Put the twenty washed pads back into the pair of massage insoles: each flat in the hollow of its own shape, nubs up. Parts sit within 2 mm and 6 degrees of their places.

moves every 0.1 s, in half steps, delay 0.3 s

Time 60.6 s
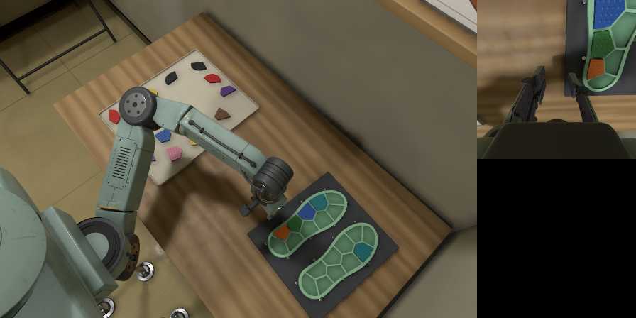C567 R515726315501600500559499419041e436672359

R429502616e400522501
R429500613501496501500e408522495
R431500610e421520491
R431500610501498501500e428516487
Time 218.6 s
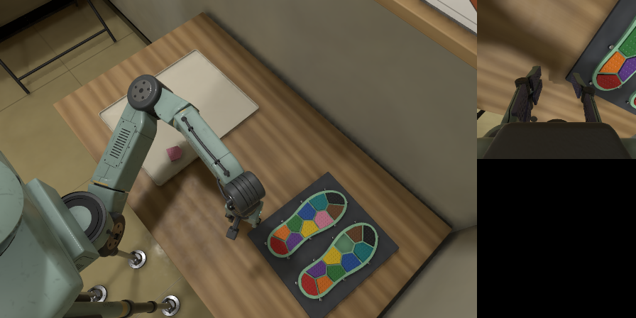C567 R499726307501600500588499453054e433679374

R405500597500540503500e337492492
R405500594500540503500e342500479
R405500597501540501500e343498464
R407502594501538501500e355492450
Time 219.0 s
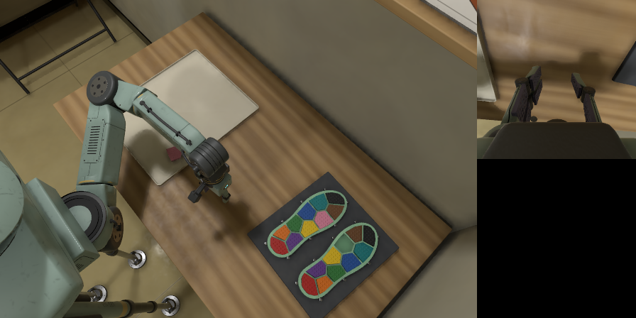C567 R482726324501600500574499433054e409682377

R412506590501536501500e376500445
R422512580501532501500e396500446
R440518562501526501500e427504457
R456520546501518501500
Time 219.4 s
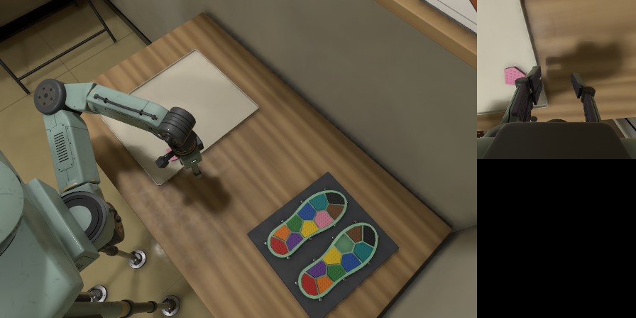C567 R460727346501600500550499413054e370682367

R473516527501510501500
R489510514501504501500
hold
hold
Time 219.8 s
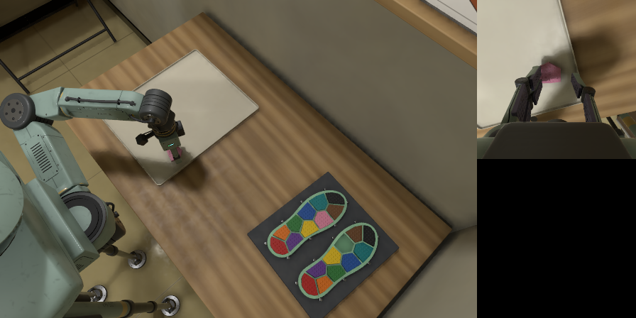C567 R448730358501600499534499406054e358685361

R500500500
hold
hold
R500508500
